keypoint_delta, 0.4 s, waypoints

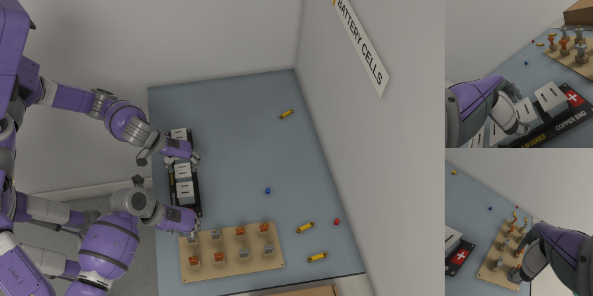R -142 1032 461, 0 100 0, 100 0 0, 34, tips 15 11 125, 15 77 126, 6 43 75, -10 40 66. L -167 1094 702, 0 100 0, -99 0 -15, 55, tips 15 -11 124, 24 -81 125, 6 -81 125, -10 -42 56. Base. Camera 1179, -3 82 58, 100 4 0

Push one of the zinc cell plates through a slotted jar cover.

R508541513525500498476499507t500513499i501487498m500500498r500500499 L512429528496500503506500496t500501500i500498500m500498500r500501509
